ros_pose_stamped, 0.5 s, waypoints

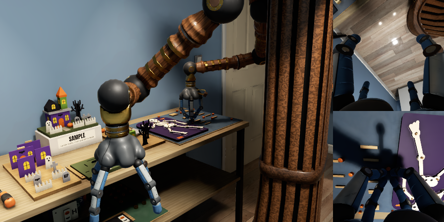R 529 -371 60, 0 1 -100, 84 54 0, 20, tips 0 -20 179, 19 0 179, 0 19 179, -19 0 179. L 217 618 127, 0 0 -100, 0 -100 0, 195, tips 0 110 179, 110 0 179, 0 -110 179, -110 0 179. Base. Camera -286 1164 559, 52 -81 -26, -85 -53 -4
right_pose: {position: {x: 0.5289, y: -0.3712, z: 0.0599}, orientation: {x: -0.481, y: -0.876, z: -0.002, w: 0.002}}
right_gripper: {position: 0.0197}
right_thumb: {thumb_x: 0.0000, thumb_y: -0.0200, thumb_z: 0.1790}
right_index: {index_x: 0.0194, index_y: 0.0000, index_z: 0.1787}
right_middle: {middle_x: -0.0002, middle_y: 0.0193, middle_z: 0.1789}
right_ring: {ring_x: -0.0190, ring_y: 0.0003, ring_z: 0.1787}
left_pose: {position: {x: 0.2170, y: 0.6180, z: 0.1270}, orientation: {x: 1.000, y: 0.000, z: -0.001, w: 0.000}}
left_gripper: {position: 0.1954}
left_thumb: {thumb_x: 0.0000, thumb_y: 0.1097, thumb_z: 0.1788}
left_index: {index_x: 0.1097, index_y: 0.0000, index_z: 0.1788}
left_middle: {middle_x: 0.0000, middle_y: -0.1098, middle_z: 0.1788}
left_ring: {ring_x: -0.1098, ring_y: 0.0000, ring_z: 0.1788}
base: {forward: 0.0000, left: 0.0000, turn_left: 0.000}

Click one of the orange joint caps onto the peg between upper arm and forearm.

right_pose: {position: {x: 0.5203, y: -0.3695, z: 0.0310}, orientation: {x: -0.481, y: -0.876, z: -0.001, w: -0.002}}
right_gripper: {position: 0.0201}
right_thumb: {thumb_x: 0.0000, thumb_y: -0.0201, thumb_z: 0.1789}
right_index: {index_x: 0.0194, index_y: 0.0000, index_z: 0.1791}
right_middle: {middle_x: -0.0002, middle_y: 0.0197, middle_z: 0.1790}
right_ring: {ring_x: -0.0194, ring_y: 0.0003, ring_z: 0.1789}
left_pose: {position: {x: 0.2169, y: 0.6180, z: 0.1270}, orientation: {x: 1.000, y: 0.000, z: -0.001, w: 0.000}}
base: {forward: 0.0000, left: -0.0001, turn_left: 0.000}
